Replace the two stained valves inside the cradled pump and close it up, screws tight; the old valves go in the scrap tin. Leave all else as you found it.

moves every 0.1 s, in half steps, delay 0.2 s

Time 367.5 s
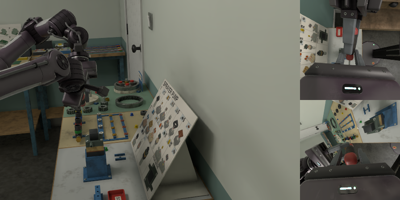C519 R442590517491559580479577440044e410548393 L442594520507585447401501489028e384547610

hold
hold
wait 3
R498494499 L496494499e501490496
R498482499e503484503 L496482499e503478497
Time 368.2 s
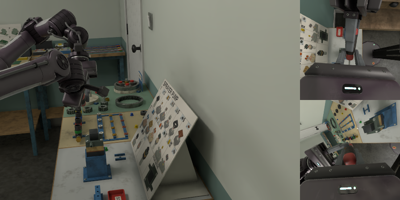C519 R442590517491559580479577440029e410548393 L442594520507585447401501488028e383547611

R498466499e503468503 L496468499e505466497
R497454501e503458503 L496454499e506456496
R497446501e503454505 L496446499e504452495
R498446499e501456503 L496448499e504454495
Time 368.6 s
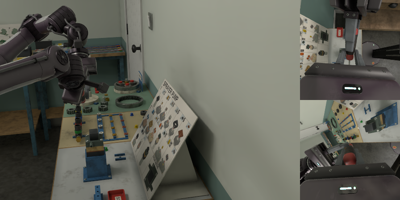C519 R442587517491559580479577440029e410544392 L442591520507585447401501488028e383543610

R498454499e503458503 L497456497e506458496
R498456499e503458503 L496458499e506458496
R497462501e505460504 L496464499e505458497
R497476501e505468504 L496478499e505468497
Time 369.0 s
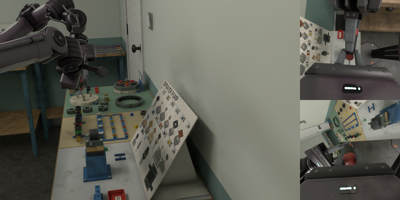C519 R442576517491559580479577440029e409534393 L442580520507585447401501488028e383533610

hold
hold
hold
hold
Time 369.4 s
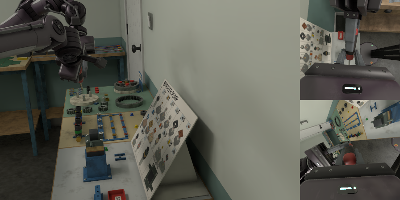C519 R442570517491559580479577440029e410528393 L442573520507585447401501488028e383527611

hold
L496500499499500502526
hold
hold
hold
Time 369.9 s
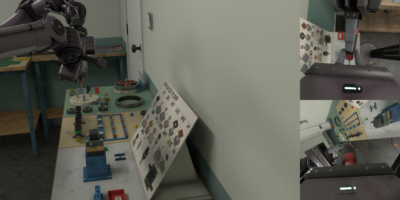C519 R442570517490560580478577440029e410528393 L442574520507585447401501488028e383527611

hold
hold
L496488505
L494468517
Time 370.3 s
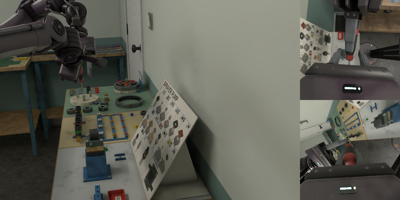C519 R442570517491559580479577440029e410528393 L442574520506585447401500488054e383527610

L493454540501500498524
L489452568
L485466592e453496521
L485494606e444500524
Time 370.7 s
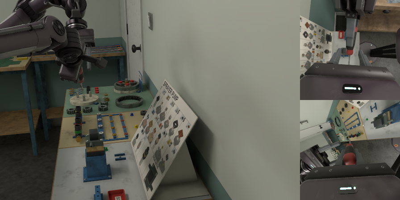C519 R442570517491559580479578440029e410528393 L441567526507585447401501488054e381526612

R501502503494504504500 L485518611e452518526
R508506507482512509500 L487528611e462530526
R514510515467524517500 L491546594499500502500e472532522
R519514521453534523500 L499576556499498502500
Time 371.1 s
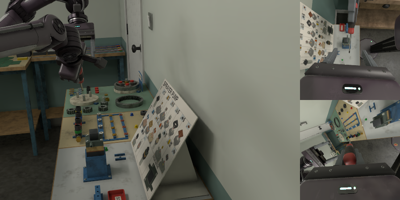C519 R442571518491562578476575438029e410527393 L438567549507585447401501488078e369528618

R520514521446542525500 L508598515500496500500
R522514522442548523500 L515604480498496499500
R523514520443552520500 L517604459498496499500
R524514518443554513500 L516604450498496499500
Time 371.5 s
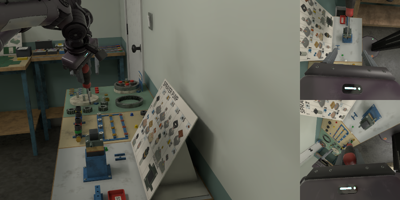C519 R447574522497585553446543427029e414515411 L439584559507584446401500487078e364537623

R522512516447552508500e473464670 L515598452496496499500e528516497
R517510514452546506500e461484666 L513586458496496499500
R511514510463536503500e467504634 L511568466
R505522504480520502500 L507548473498498499500
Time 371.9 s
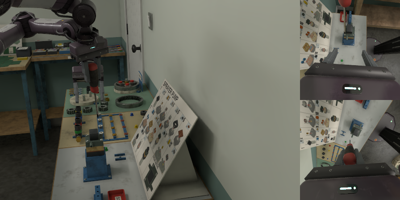C519 R452577526500598518420511441029e412504445 L443604551508583444401499485078e368542623

R501522496494508500500 L504528480
R500514494 L502510488
hold
hold
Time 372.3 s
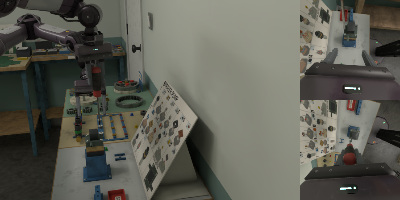C519 R454581528500600500410500456029e408505463 L445616546509582443401499483078e373544622

hold
hold
hold
R497498495500500500500
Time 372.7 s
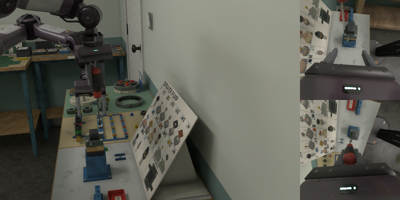C519 R454582529500600500410500456029e409505463 L445616546509582443401499483078e373545622

hold
hold
hold
hold
hold
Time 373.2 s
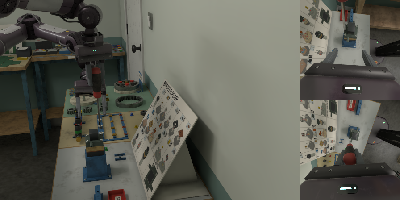C519 R454582528500600500410500456029e408505463 L445616545509582443401499483078e373545622

R497498495 L499498496
hold
R497498495
hold
hold
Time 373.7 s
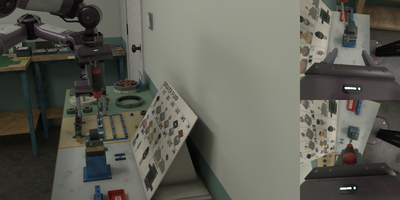C519 R454582528500600500410500456029e409505463 L445616545509582443401499483078e373544622

R499504497500544500500
R499510497499588502500e517520507
R499512496501602503500e511514504
R499510497500602500500e510510503
R497510497500602500500e508508502 L497498497
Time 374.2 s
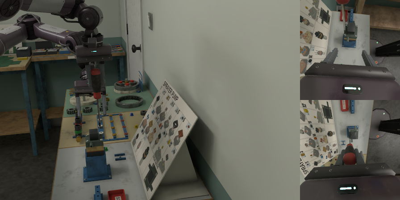C519 R454583528500600500401500487029e411507463 L445616545509582443401499483078e373545622

R495512496500604500500e505508504
R497512497500604500500e505508504
R499510497501596498500e511512506
R499508497500560500500
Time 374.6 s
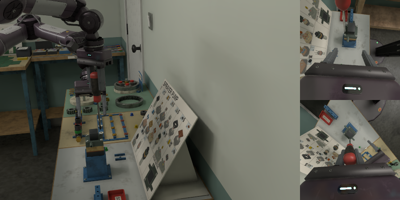C519 R454586528500600500420500560029e412508462 L445616545509582443401499483078e373545622

R497506497
R497502497500502500500
R497500497
hold
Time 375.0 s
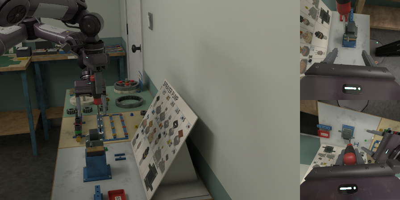C519 R454588528500600500456500590029e414510462 L445616545509582443401499483078e373545622

hold
hold
R497508495500502500500
R497516495500494500500
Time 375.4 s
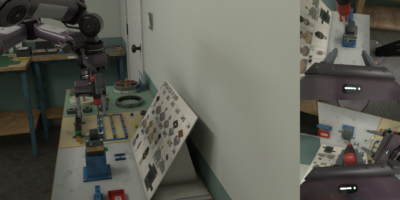C519 R454588528500600500455500589029e414510462 L445616545509582443401499483078e373545622

R499512496502452501500
R497508495500406500500
R497508495498384499500e475480513
R499508497498380499500e472478516
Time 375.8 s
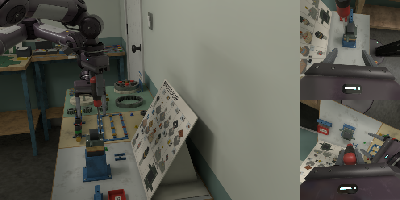C519 R454589528500600501435499576029e414510461 L445616545509582443401499483078e373545622

R497508497498380499500e474482515
R497508495498380499500e474484515
R497506495500380500500e475484513
R497506495500382500500
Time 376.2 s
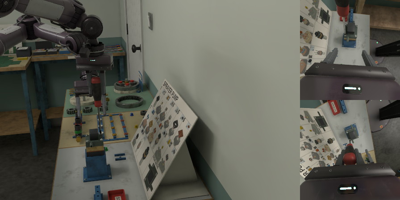C519 R454589528500600500400500497029e408505463 L445616545509582443401499483078e373545622

R497506495499380497500e491496510
R497506495499380497500e502504507
R499506496498382499500e504506506
R499506496498382499500e504506506
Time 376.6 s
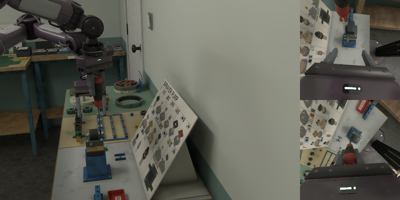C519 R454589528500600500440500420029e404502464 L445616545509582443401499483078e373544622

R499506496501382498500e503504505
R499506496501380498500e501504504
R499506496501380498500e503504505
R499506496499380497500e503504505
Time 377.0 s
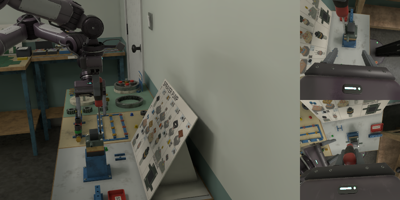C519 R454589528500600500513500401029e404502464 L445616545509582443401499483078e373544622

R499506497499380497500e503504505
R499506496501382498500e505504504
R499506496500382500500e503504503
R499506496500380500500e503504505
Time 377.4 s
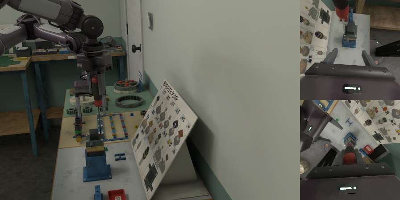C519 R454589528500600500591500458029e404502464 L445616545509582443401499483078e373545622

R497506497501380498500e503504505
R497506497501390498500e503504505
R497498497499430497500
R499492497500482500500e505504504
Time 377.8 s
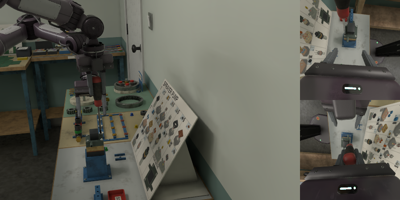C519 R454589528500600501590500544029e404501464 L445616545509582443401499483078e373545622

R499492497500544500500e517512499
R499494497501592498500e526518498
R497498497500610500500 L497498497
R497498497500612500500
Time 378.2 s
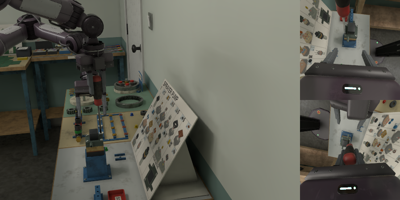C519 R454589528500600500592500539029e404502463 L445616545509582443401499483078e373545622

R497498497500614500500
R497498497500614500500
R497498497500614500500e520522504
R497498497500614500500e513518506
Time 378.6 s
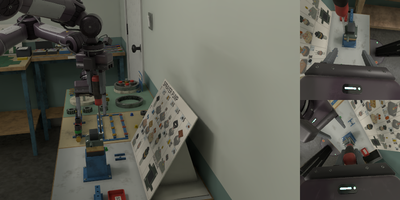C519 R454588528500600500590500456029e410506462 L445616545509582443401499483078e373544622

R497498497500614500500e508512507
R497500497500616500500e504508508
R497500497500616500500e498502508
R497498497500614500500e495500509
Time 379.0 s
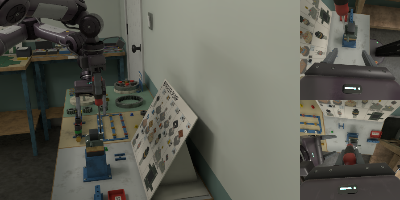C519 R454588528500600500524500403029e414510462 L445616545509582443401499483078e373545622

R497498497500614500500e498502508
R499498497500614500500e500504506
R499498497500616500500e500504506
R497500497500616500500e500502506
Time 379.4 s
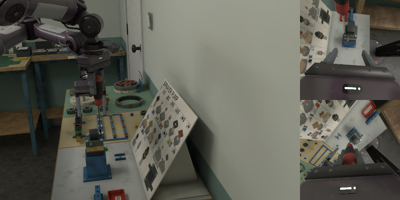C519 R454588528500600500441500419029e413510462 L445616545509582443401499483078e373545622

R497500497500614500500e502504507
R497498497500614500500e503506505
R497498497500614500500e503506505
R497498497500616500500e503504505
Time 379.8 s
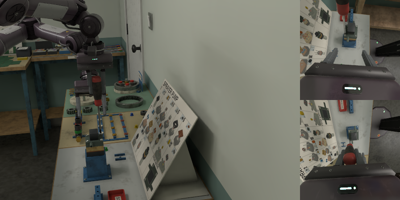C519 R454588528500600500400500493029e413510462 L445616545509582443401499483078e373545622

R497498497500616500500e503504505
R497500497500608500500
R499506497500566500500
R499512497500516500500
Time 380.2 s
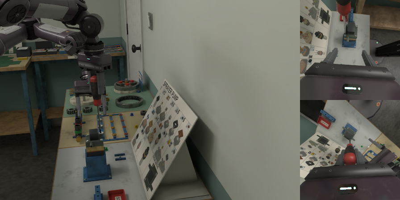C519 R454588528500600500430500572029e414510462 L445616545509582443401499483078e373544622

R497508497500456500500
R497506497500408500500
R497506497500386500500
R497506497500382500500e474478508
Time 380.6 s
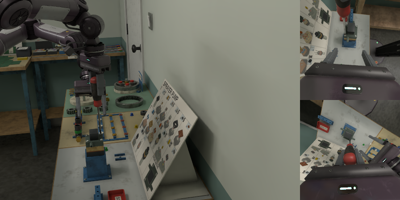C519 R454589528499600500427500569029e415512462 L445616545509582443401499483078e373544622

R497506497500382500500
R497506495498382499500
R497506497499382497500
R497506495500382500500
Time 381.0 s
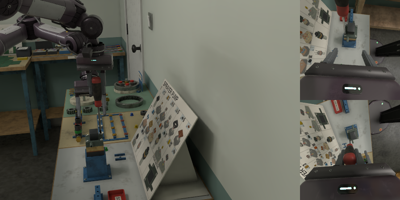C519 R455589528500600500401500489029e410507463 L445616545509582443401499483078e373545622

R497506495500382500500
R497506495498382499500e486494510
R497506495499382497500e495500509
R497506495499382497500e498502506
